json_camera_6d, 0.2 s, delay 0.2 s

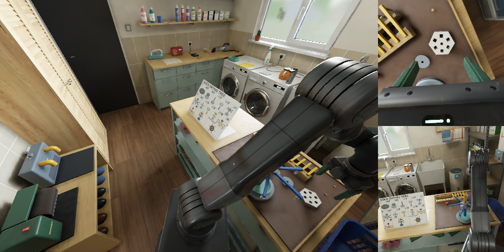R 580 243 544, 0 74 68, 0 68 -74, 90. Base. Camera 712, 0 -74 -68
{"arm": {"position": [0.580, 0.243, 0.544], "rotation": [1.000, 0.003, -0.003, -0.004, 0.676, -0.737], "gripper": 0.090}, "base": [0.000, 0.000, 0.000]}

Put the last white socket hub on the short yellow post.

{"arm": {"position": [0.586, 0.307, 0.601], "rotation": [0.892, -0.307, 0.332, 0.452, 0.601, -0.659], "gripper": 0.090}, "base": [0.000, 0.000, 0.000]}
